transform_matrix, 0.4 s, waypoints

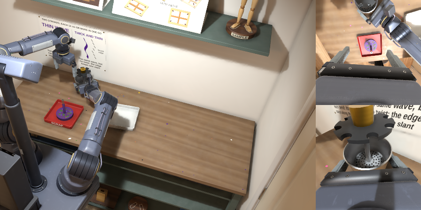R 697 218 44, 60 69 -41, 75 -66 0, 107. L 532 211 271, 1 0 -100, -9 -100 0, 110. Base. Camera -615 -737 1520, 66 23 -72, 41 -91 8
right matrix: 0.270 0.751 0.603 0.697 0.304 -0.661 0.686 0.218 0.914 -0.002 -0.406 0.044; gripper: 0.107
left matrix: 0.996 -0.086 0.006 0.532 -0.086 -0.996 -0.001 0.211 0.006 0.001 -1.000 0.271; gripper: 0.110
base: 0.000 0.000 0.000

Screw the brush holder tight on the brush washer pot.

right matrix: 0.271 0.750 0.603 0.696 0.304 -0.661 0.686 0.216 0.913 -0.002 -0.407 0.044; gripper: 0.110
left matrix: 0.996 -0.086 0.006 0.532 -0.086 -0.996 -0.001 0.212 0.006 0.001 -1.000 0.271
